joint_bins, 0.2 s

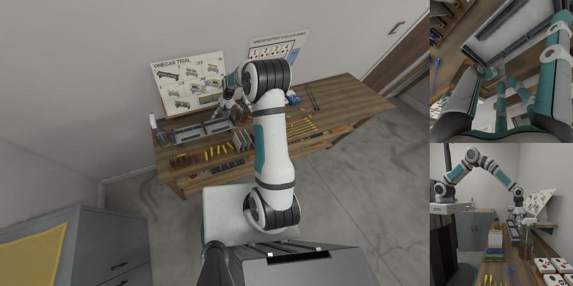R joints -4 43 88 1 40 -10, 700 50 174, 16 2 -99, 96 23 16, 20, tips 0 -17 147, 107 -35 135, 11 14 147, -11 14 147, -109 -35 133. Torso joints 788. Base. Head -5 58. Camera 12 181 892, 52 -5 -85, -9 -100 0

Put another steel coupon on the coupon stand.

127 118 131 132 137 110 33 128 128 128 128 128 127 128 128 128 128 128 128 128 128 128 128 128 128 128 128 128
